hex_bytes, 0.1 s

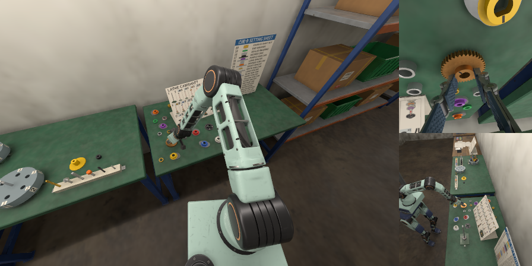R -200 764 551, -42 82 38, -67 0 -74, 35. Base. Camera 803, 0 78 63, 100 0 0

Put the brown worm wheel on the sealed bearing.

7C27AD756800800800D03800800800
